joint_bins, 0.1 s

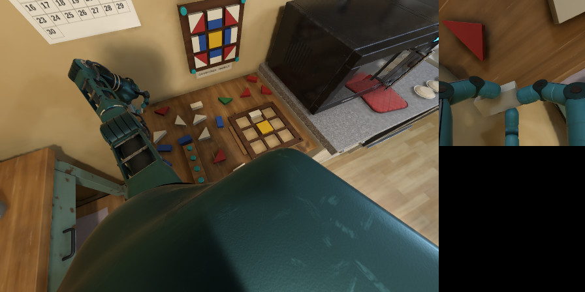R joints 6 66 37 -40 -97 -102, 666 -130 66, 0 0 -100, 2 100 0, 27, tips 0 -24 137, 14 8 133, -21 12 138. Torso joints 600. Base. Head -46 62. Camera 74 -46 615, 32 -33 -89, -72 -69 0

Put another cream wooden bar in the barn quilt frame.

128 128 129 128 127 128 14 128 128 128 128 128 128 128 128 128 136 128 128 128 128 128
